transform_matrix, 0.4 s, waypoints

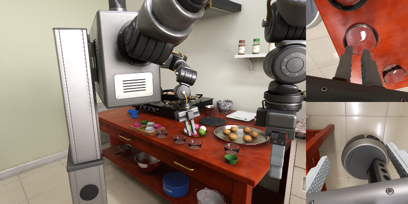R 281 -462 224, 1 1 -100, -82 -57 -1, 92. L 385 51 90, 17 -15 -97, 98 -6 18, 16. Base. Camera -104 -727 451, 34 91 -21, 93 -36 -4
right matrix: 0.568 -0.823 0.007 0.281 -0.823 -0.568 0.005 -0.462 -0.001 -0.009 -1.000 0.224; gripper: 0.092
left matrix: 0.088 0.982 0.165 0.385 0.986 -0.063 -0.151 0.051 -0.138 0.176 -0.975 0.090; gripper: 0.016
base: 0.000 0.000 0.000

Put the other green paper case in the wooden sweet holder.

right matrix: 0.568 -0.823 0.007 0.281 -0.823 -0.568 0.006 -0.462 -0.001 -0.009 -1.000 0.224
left matrix: 0.510 0.827 0.236 0.421 0.858 -0.472 -0.201 -0.052 -0.055 0.305 -0.951 0.077
